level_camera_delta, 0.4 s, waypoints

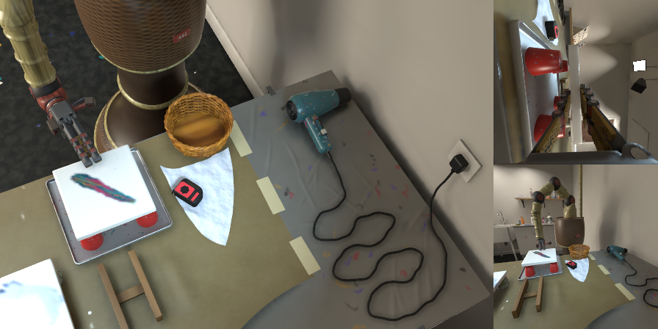R -330 1279 728, 56 0 -83, 0 -100 1, 17. Base. Camera 1370, 5 87 49, 100 -5 0

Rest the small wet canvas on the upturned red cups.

R498506502499500500491 B500501500
